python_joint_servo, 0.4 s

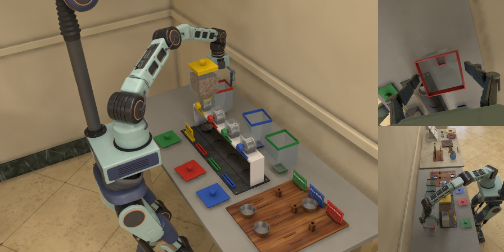R joints -40 65 -21 51 21 67 -60, 602 347 905, 0 -1 -100, 99 -13 1, 126. Torso joints 391. Base. Camera -270 -1274 1945, 32 76 -57, 90 -44 -8
arm.servo_j([-0.705, 1.127, -0.374, 0.897, 0.359, 1.169, -1.050])
arm.gripper.move(0.126)
torso.move(0.391)
base.move(0.000, 0.000, 0.000)

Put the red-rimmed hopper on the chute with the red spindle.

arm.gripper.move(0.094)
